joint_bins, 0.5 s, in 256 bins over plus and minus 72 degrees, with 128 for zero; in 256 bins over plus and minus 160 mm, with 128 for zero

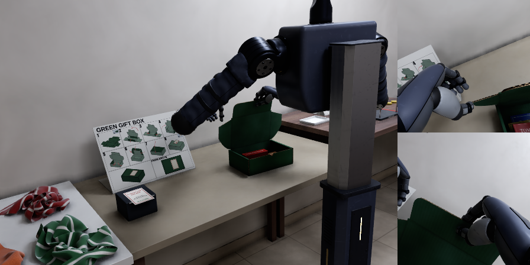R joints 25 39 -59 122 -28 -40 79, 511 -20 291, 59 45 -67, 66 20 72, 0, tips 17 42 123, 18 55 125, 6 51 125, -12 47 121, -26 49 109. L joints 31 43 -41 122 25 -85 74, 514 182 251, 8 -24 -97, -95 -31 0, 26, tips 15 -26 125, 21 -67 125, 5 -68 126, -12 -68 122, -27 -70 109. Torso joints 829. Base. Camera -951 813 658, 90 -33 -28, -36 -93 -7

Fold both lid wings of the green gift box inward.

96 116 148 113 28 153 189 0 126 127 129 128 128 128 128 128 128 128 128 128 127 129 128 128 128 128 127 128 128 128 69 128 128 128 128 128 128 128 128 128 128 128 128 128 128 128 129 128 128 128
